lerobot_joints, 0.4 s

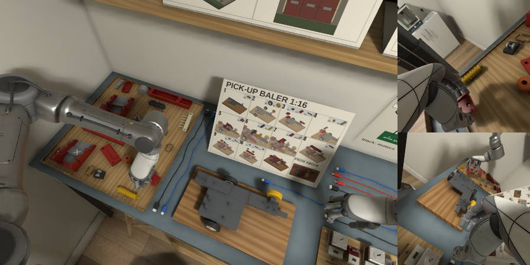R joints 54 55 -45 89 108 -81 -65, 633 -250 149, 0 1 -100, -23 97 1, 40, tips 14 23 134, 25 79 135, 6 79 135, -11 79 131. L joints 55 72 -76 125 100 -84 -113, 416 325 59, 13 2 -99, 99 11 13, 35, tips 14 -25 134, 26 -76 136, 7 -76 135, -11 -46 61. Torso joints 805. Base. Camera 274 -42 852, 42 35 -84, 61 -79 -2
{"right_j1.pos": 53.5, "right_j2.pos": 54.9, "right_j3.pos": -44.5, "right_j4.pos": 89.5, "right_j5.pos": 107.8, "right_j6.pos": -81.4, "right_j7.pos": -65.2, "right_grip.pos": 38, "right_thumb_x.pos": 14.0, "right_thumb_y.pos": 23.0, "right_thumb_z.pos": 134.3, "right_index_x.pos": 24.9, "right_index_y.pos": 78.7, "right_index_z.pos": 135.5, "right_middle_x.pos": 6.2, "right_middle_y.pos": 78.8, "right_middle_z.pos": 135.0, "right_ring_x.pos": -11.3, "right_ring_y.pos": 79.5, "right_ring_z.pos": 131.5, "left_j1.pos": 55.1, "left_j2.pos": 72.5, "left_j3.pos": -75.7, "left_j4.pos": 124.9, "left_j5.pos": 100.5, "left_j6.pos": -83.7, "left_j7.pos": -113.1, "left_grip.pos": 34, "left_thumb_x.pos": 14.4, "left_thumb_y.pos": -24.8, "left_thumb_z.pos": 133.9, "left_index_x.pos": 26.1, "left_index_y.pos": -75.7, "left_index_z.pos": 135.5, "left_middle_x.pos": 7.3, "left_middle_y.pos": -76.3, "left_middle_z.pos": 135.4, "left_ring_x.pos": -10.7, "left_ring_y.pos": -45.5, "left_ring_z.pos": 60.7, "t1.pos": 805.0, "forward.pos": 0.0, "left.pos": 0.0, "turn_left.pos": 0.0}

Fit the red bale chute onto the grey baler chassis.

{"right_j1.pos": 53.5, "right_j2.pos": 54.9, "right_j3.pos": -44.5, "right_j4.pos": 89.5, "right_j5.pos": 107.8, "right_j6.pos": -81.3, "right_j7.pos": -65.2, "right_grip.pos": 38, "right_thumb_x.pos": 14.1, "right_thumb_y.pos": 22.8, "right_thumb_z.pos": 133.6, "right_index_x.pos": 24.8, "right_index_y.pos": 78.7, "right_index_z.pos": 134.9, "right_middle_x.pos": 6.2, "right_middle_y.pos": 79.3, "right_middle_z.pos": 135.0, "right_ring_x.pos": -11.3, "right_ring_y.pos": 79.5, "right_ring_z.pos": 131.4, "left_j1.pos": 55.2, "left_j2.pos": 74.3, "left_j3.pos": -72.3, "left_j4.pos": 122.9, "left_j5.pos": 107.1, "left_j6.pos": -70.8, "left_j7.pos": -87.5, "left_grip.pos": 19, "left_thumb_x.pos": 17.3, "left_thumb_y.pos": -56.8, "left_thumb_z.pos": 123.9, "left_index_x.pos": 24.1, "left_index_y.pos": -59.7, "left_index_z.pos": 131.5, "left_middle_x.pos": 6.0, "left_middle_y.pos": -61.1, "left_middle_z.pos": 129.5, "left_ring_x.pos": -10.7, "left_ring_y.pos": -46.3, "left_ring_z.pos": 59.9, "t1.pos": 805.8, "forward.pos": 0.0, "left.pos": 0.0, "turn_left.pos": 0.0}
